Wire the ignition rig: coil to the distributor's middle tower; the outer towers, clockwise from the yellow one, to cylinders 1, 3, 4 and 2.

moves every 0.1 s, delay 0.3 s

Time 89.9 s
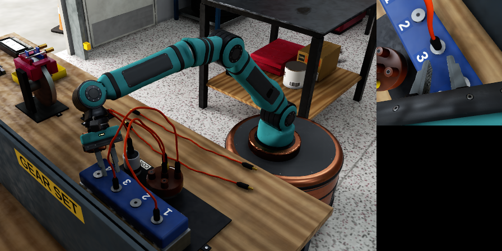C536 R441701471528579445411500455027

R497492558488484515500
R506489557485479521503
R512488554484477525500
R518490548484475527500
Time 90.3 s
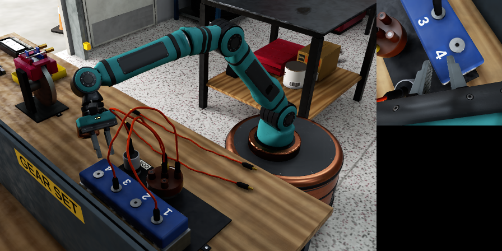C536 R436700491526577442418486445027

R525492540484474530500
R534494530485472532500
R543496521487471534500
R551499512488470534500
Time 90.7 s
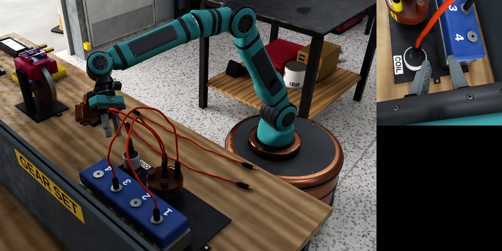C536 R442696510521571433450449430030

R557501503489469534500
R561503497490468534500
R564504491491467534500
R565506489491466533500
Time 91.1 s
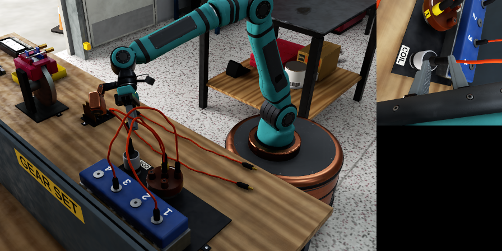C536 R460696515518567428506426433030

R565508486491465531500
R563510484491463529500
R562512482490461527500
R560513480490459525500
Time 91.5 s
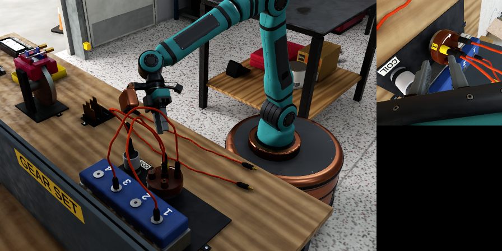C536 R481698512520566428557432454030

R559515479489458523500
R557516477489457520500
R556518477488456517500
R554519476487456514500
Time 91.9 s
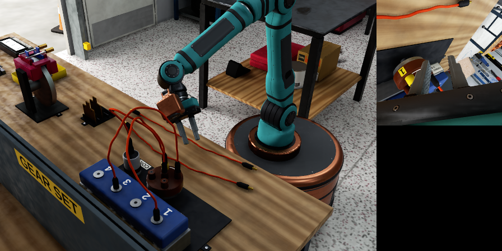C536 R507704504535566434591459507030

R552521476486457511500
R549523477486460509500
R546525478487465507500
R538523482489473504500
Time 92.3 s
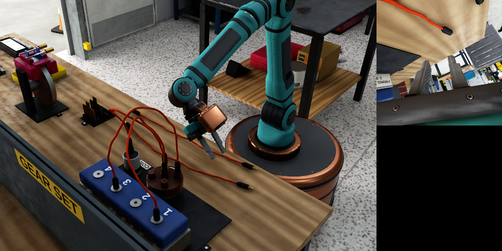C536 R526711497553566446581481556030

R525518488493483502500
R513511494497492500500
R505504498
R502501500
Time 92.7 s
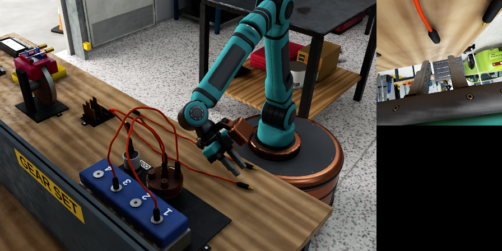C536 R542720489567564461551499586030

hold
hold
hold
hold
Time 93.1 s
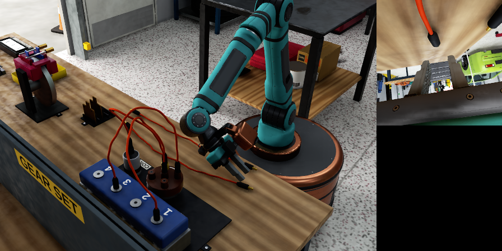C536 R544723488568563463548500588030

hold
hold
R500498500
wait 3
R501505501
R501511501
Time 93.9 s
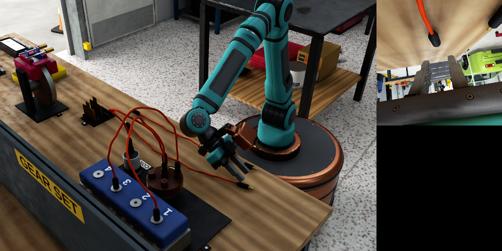C536 R544723488568563463548500588030

R501519501
R501521501
R501519501
R500513501499500501500
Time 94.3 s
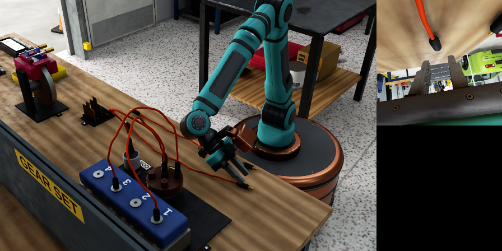C536 R544727488568563463548500588030

R500506502
hold
hold
R501498501500500500470
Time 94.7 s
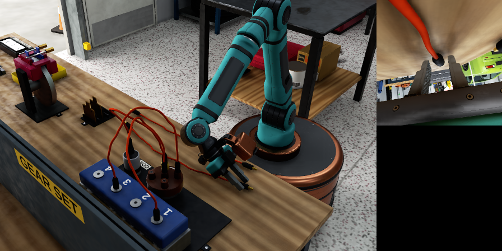C536 R544733488568563463548500588030

hold
hold
hold
hold
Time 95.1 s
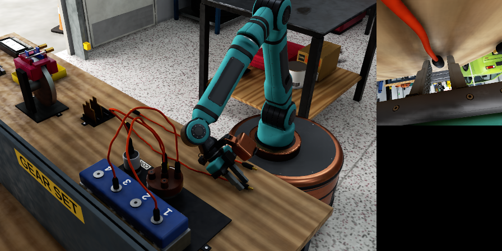C536 R544733488568563463548500588016

hold
R500493500
R498485500501499502500
R492472497502498509500
R485461494503498518500
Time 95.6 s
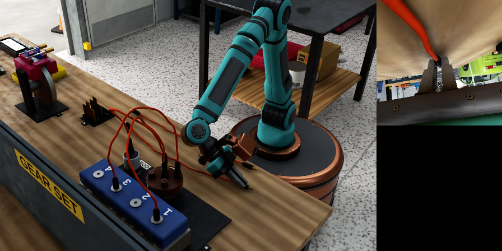C536 R544733488568563463548500588010

R475457489505497530500
R465458485506497540500
R457459481506496547500
R452459479506496549500
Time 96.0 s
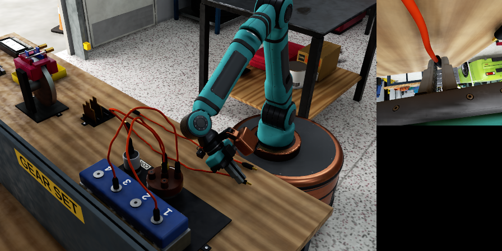C536 R541725486562571466546503589010

R449461478508494549500
R447464479512492548500
R445469480518490546500
R445474482522491543500
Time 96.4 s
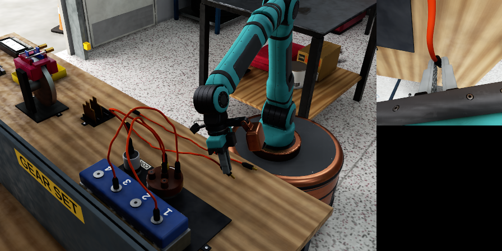C536 R524708478508596475532521592010

R446484486522494537500
R450493491518496529500
R463500497511498518500
R477502500506499508500
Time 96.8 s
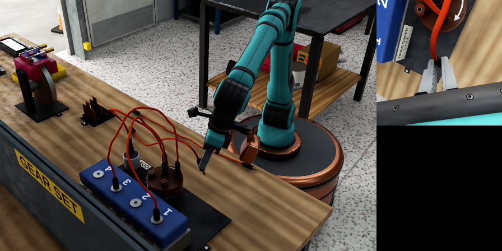C536 R504697470455589494509512599010

R490502502502500503500
hold
hold
hold
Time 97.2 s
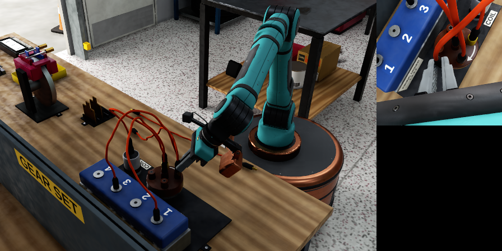C536 R491697468437578503506500600010

hold
hold
hold
hold
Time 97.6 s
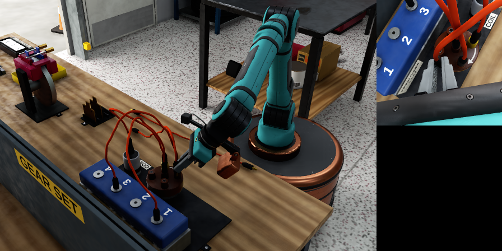C536 R490697468437578504506500600010

R493501502
R485503502
R479506503
R479506503500500501500
